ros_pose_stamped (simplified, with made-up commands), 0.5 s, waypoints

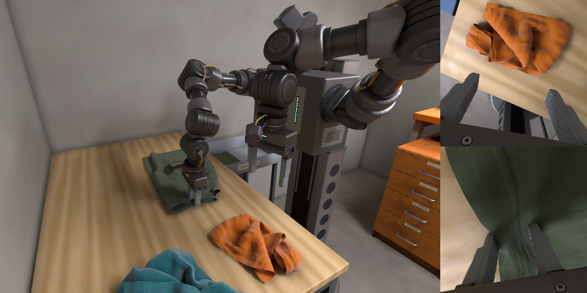R 520 23 815, 0 -9 -100, 0 -100 9, 36. L 436 291 1022, 0 0 -100, 25 -97 0, 80. Base. Camera 794 695 1320, -45 -80 -39, -87 49 0
right_pose: {position: {x: 0.5199, y: 0.0230, z: 0.8150}, orientation: {x: 0.999, y: -0.002, z: -0.001, w: 0.045}}
right_gripper: {position: 0.0364}
left_pose: {position: {x: 0.4359, y: 0.2910, z: 1.0221}, orientation: {x: 0.992, y: 0.126, z: -0.001, w: 0.000}}
left_gripper: {position: 0.0801}
base: {forward: 0.0000, left: 0.0000, turn_left: 0.000}

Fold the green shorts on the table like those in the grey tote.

right_pose: {position: {x: 0.5203, y: 0.0163, z: 0.8124}, orientation: {x: 0.999, y: -0.003, z: -0.002, w: 0.041}}
right_gripper: {position: 0.0189}
left_pose: {position: {x: 0.4367, y: 0.2911, z: 1.0217}, orientation: {x: 0.992, y: 0.126, z: -0.002, w: 0.000}}
base: {forward: 0.0001, left: 0.0000, turn_left: 0.000}
